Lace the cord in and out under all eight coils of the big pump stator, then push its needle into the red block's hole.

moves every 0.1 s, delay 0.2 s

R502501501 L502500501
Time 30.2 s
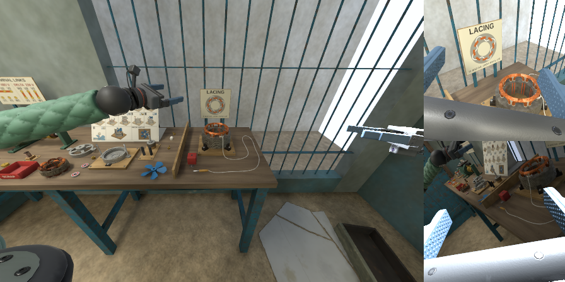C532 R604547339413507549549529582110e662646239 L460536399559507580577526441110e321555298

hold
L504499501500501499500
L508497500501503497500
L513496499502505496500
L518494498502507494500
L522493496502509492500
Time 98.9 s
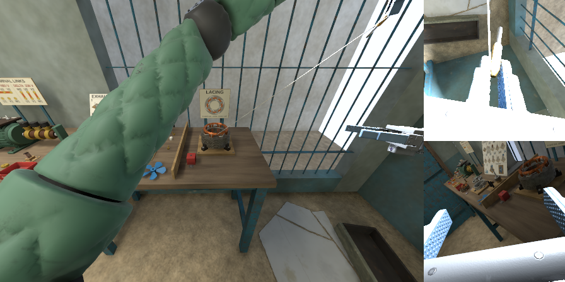C532 R602548339413507549549529582110e661646239 L621478376530593522531469590011e499491355

L482511498505513504500
L472516499507520506500
L465520499509525508500
L460524499510528509500e448504520
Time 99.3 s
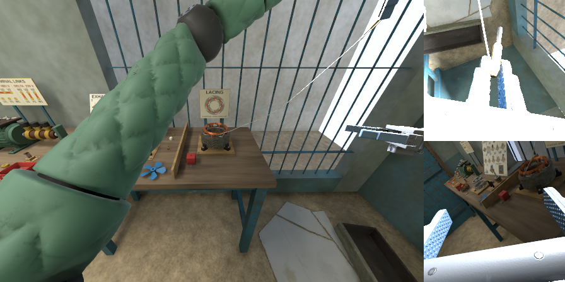C532 R602548340413507549549529582110e661646240 L612484376529593524553464577011e491494360

L458526498511530510500e445502517
L456526497511532511500
L457527497511532511500
L458526499511531511500
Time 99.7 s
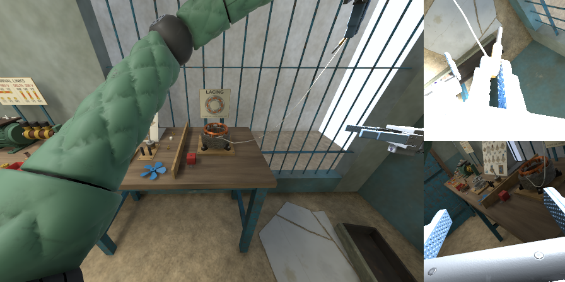C532 R602547339413507549549529582110e661646239 L595493375527592527582463543011e470497368

L458527499511531512500
L457527498510532513500
L457527498510532513500
L457526499510531513500
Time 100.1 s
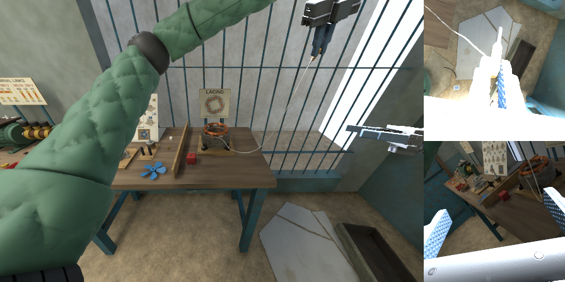C532 R603548339413507549549529582110e661646239 L576505375525592530597476493011e451505374

L458527499510531513500e451516504
L459527499510532513500e445504497
L458527499510532513500e444504494
L457527499510532514500e447514496
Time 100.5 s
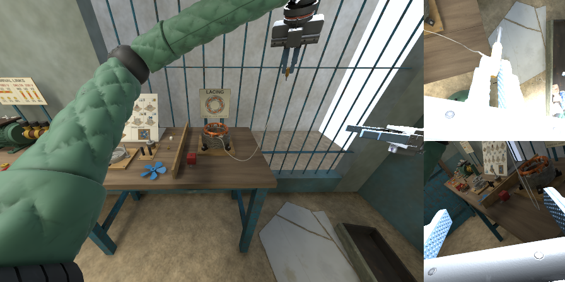C532 R603548339413507549549529582110e661646239 L555519375522591534581502441011e431510375

L459528500509532514500e452522497
L459529500509532515500
L459529500509532515500
L459529501509532515500
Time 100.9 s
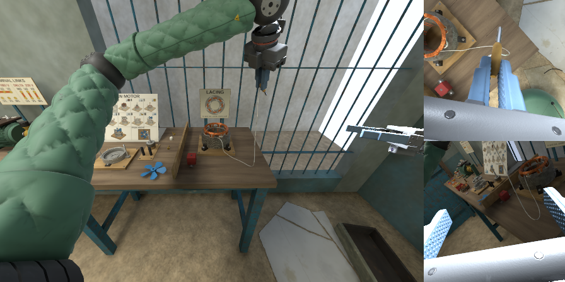C532 R603548339413507549549529582110e662646239 L538529375520591537548523415011e412517374

L460530501508532516500
L462530501508531516500
L462530501508531516500e451520483
L461531502508532516500e450521480
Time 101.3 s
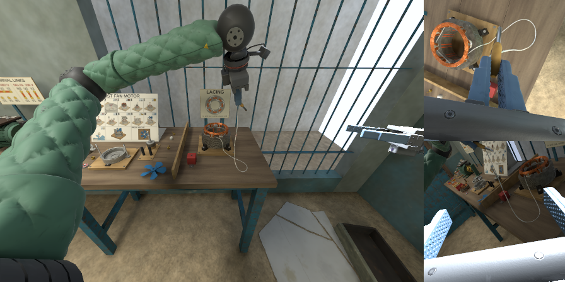C532 R603548339413507549549529582110e662646239 L520542376518590539496541409011e394527370

L462531502508532517500e452522479
L463532503508532517500e454523477
L465534504507532517500e455523475
L466534505507531518500e458520474
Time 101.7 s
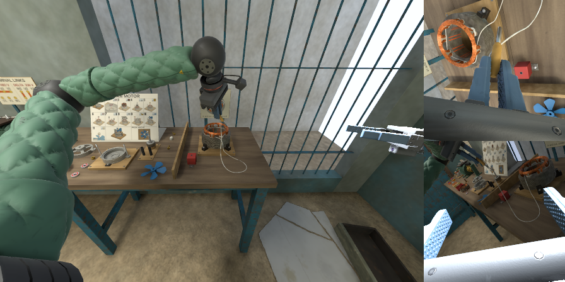C532 R603548339413507549549529582110e662646239 L501558377515589543439543433011e375535362

L467535505507531518500e459520472
L470535507507531518500e461520472
L472537508507531518500e465520472
L477537509506529517500e471518475
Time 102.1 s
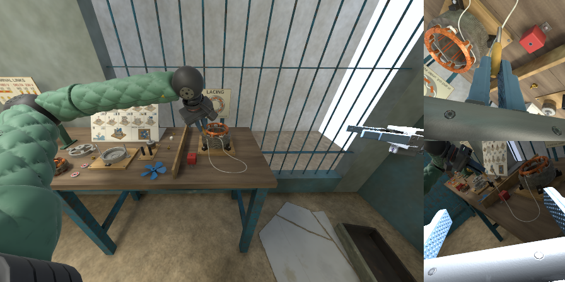C532 R603548339413507549549529582110e662646239 L487574380512588546407526475011e360544352

L482535510505526516500
L489529510504521513500
L495525508503516510500
L498518507502511507500
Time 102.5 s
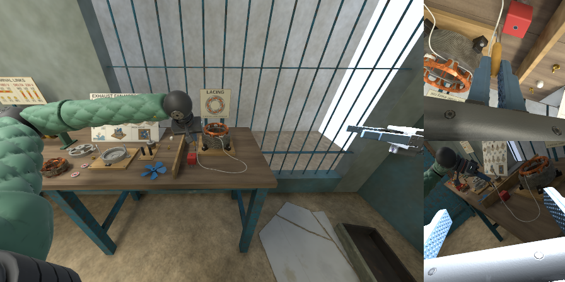C532 R603548339413507549549529582110e662646239 L480587384511587548401508508011e352550346

L500512505501507504500
L501506502501503502500
hold
L502500500
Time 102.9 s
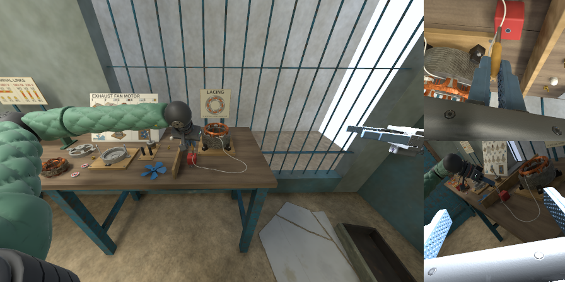C532 R603548339413507549549529582110e662646239 L479593386510587549402500520011e351552345

hold
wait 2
L500500501
L500500502
hold
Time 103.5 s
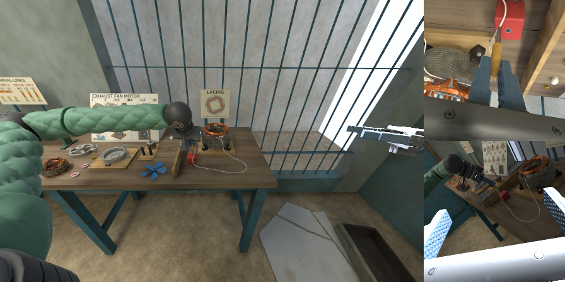C532 R603548339413507549549529582110e662646239 L479592386510587549402500520011e351552345

hold
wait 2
L499502501
L498503503
L498504504
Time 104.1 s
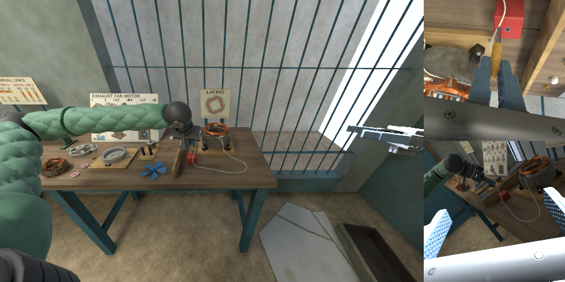C532 R603548339413507549549529582110e662646239 L479592386510587549402500520011e351552345

L498504503
L498504503
L498503503
L499504504
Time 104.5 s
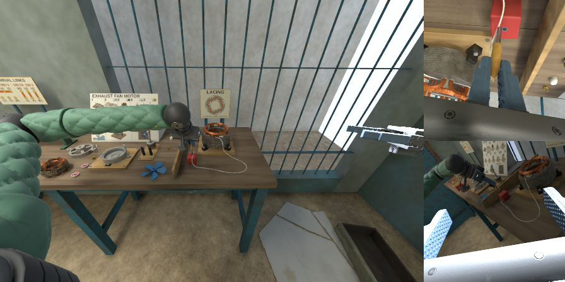C532 R603548339413507549549529582110e662646239 L477594388510587549402500520011e350553344

L499504504
L499504504
L500504503
L500503502
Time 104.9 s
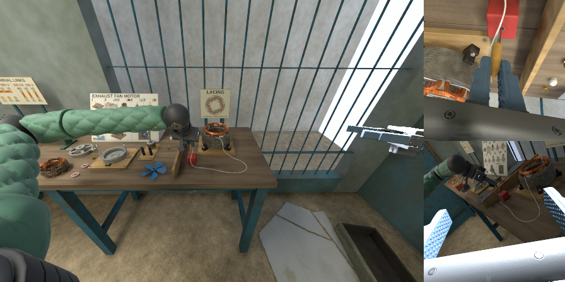C532 R603548339413507549549529582110e662646239 L476595389510587549402500520011e349554343

L501503502
L501503503
L501502503
L501502502
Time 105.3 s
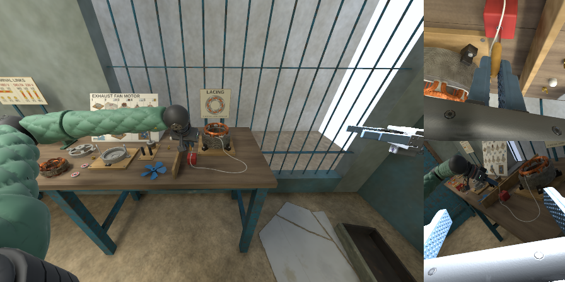C532 R603548339413507549549529582110e662646239 L476597391510587549402500520011e349554343

L501503501
L501503501
L501502501
L501503500
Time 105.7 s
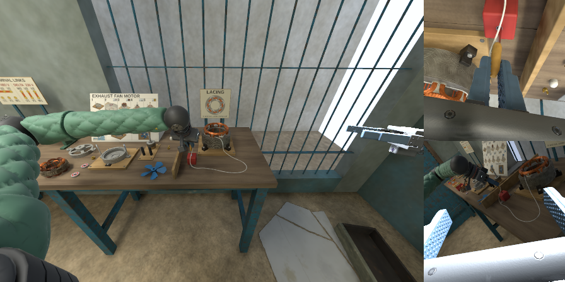C532 R603548339413507549549529582110e662646239 L476598391510587549402500520011e349555343

L501504500
L501505500
L501506500
L501506500
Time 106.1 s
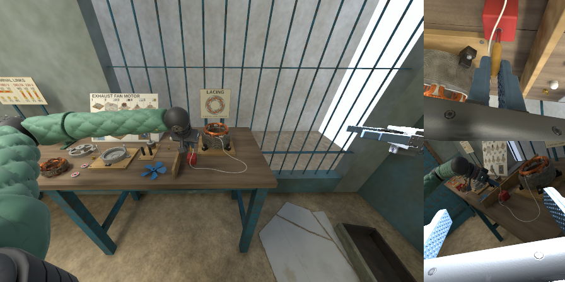C532 R603548339413507549549529582110e662646239 L476600392510587549402500520011e349555343

L501505500
L501505500
L501506500
L501506500
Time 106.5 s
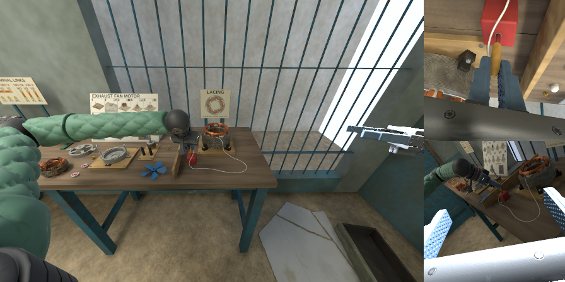C532 R603548339413507549549529582110e662646239 L476602392510587549402500520011e349556343

L501506500
L501506500
L501506500
L501506500
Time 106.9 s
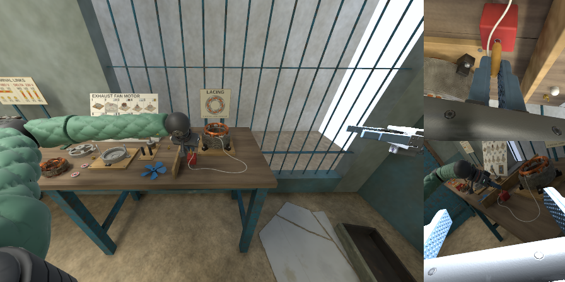C532 R603548339413507549549529582110e662646239 L476604392510587549402500520011e349557343

L501508500
L501510500
L501501501
hold
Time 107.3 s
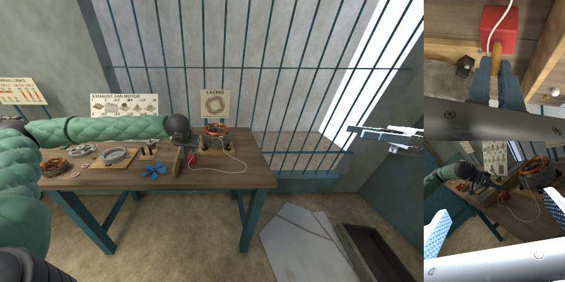C532 R603548339413507549549529582110e662646239 L476605392510586550402500520011e349558343

L501500500
hold
hold
hold
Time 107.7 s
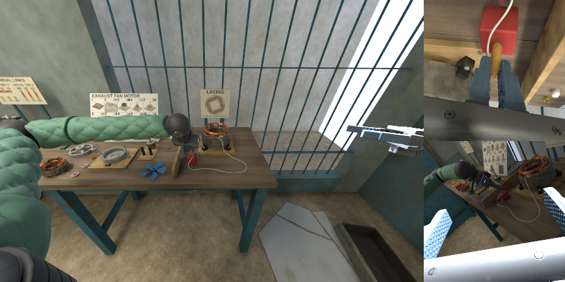C532 R603547339413507549549529582110e662646239 L476605392510586549402500520011e349558343

hold
L500499500
hold
L501500500
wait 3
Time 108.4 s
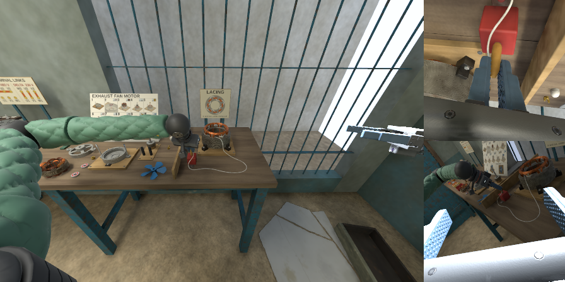C532 R603548339413507549549529582110e662646239 L476605392510587549402500520011e349558343

hold
hold
L500500500500500500524
hold
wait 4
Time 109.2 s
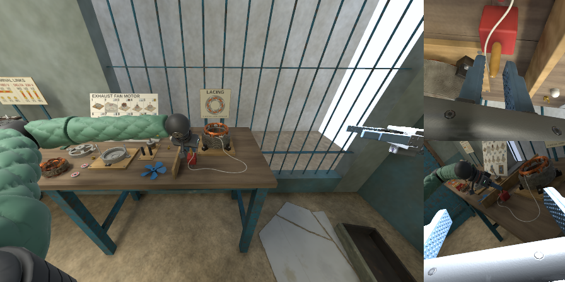C532 R603548339413507549549529582110e662646239 L476605392510587549402500520035e349558343

L501499499
L501495497
L500490495
L500484493
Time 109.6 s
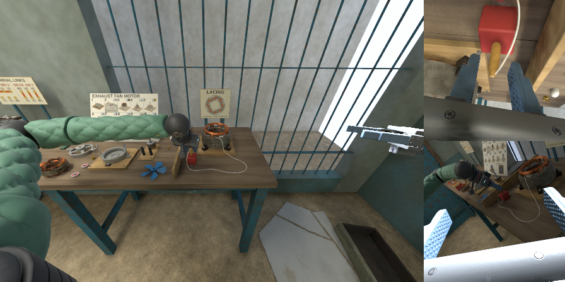C532 R603548339413507549549529582110e662646239 L476604391510587549402500520035e349557343

L500478491500500501540
L499472489500500501540
L498466487500500500540
L498460485499500500540
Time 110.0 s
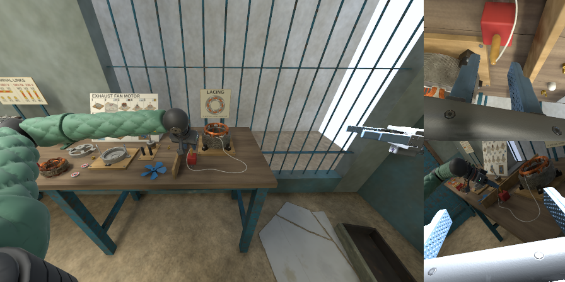C532 R603548339413507549549529582110e662646239 L475596388510587549402500520040e348554342

L499458485499500500538e492484491
L499462486
L499469488
L499478492
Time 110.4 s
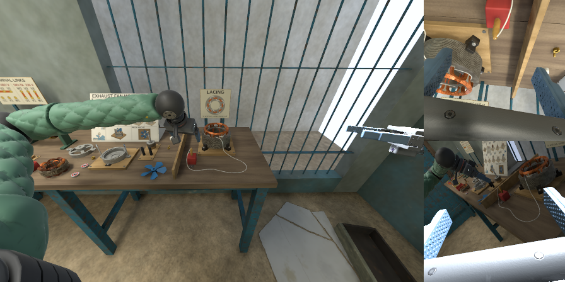C532 R603548339413507549549529582110e662646239 L474579382510587549402500520110e348548341

L500486496
L501494498
hold
hold
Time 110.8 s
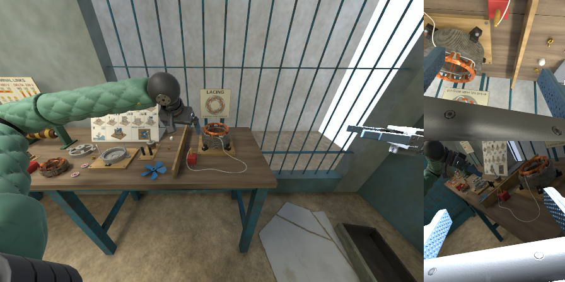C532 R603547339413507549549529582110e662646239 L473570378510587548402500520110e348545341

hold
hold
hold
hold
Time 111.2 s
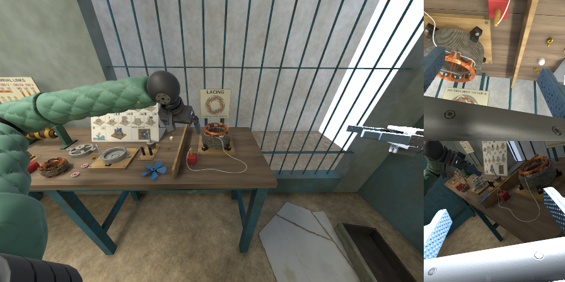C532 R603547339413507549549529582110e662646239 L473570378510587548402500520110e348545341

hold
hold
hold
hold
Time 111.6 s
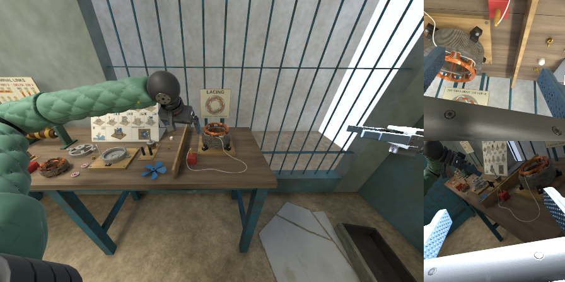C532 R603547339413507549549529582110e662646239 L473570378510587548402500520110e348545341

done
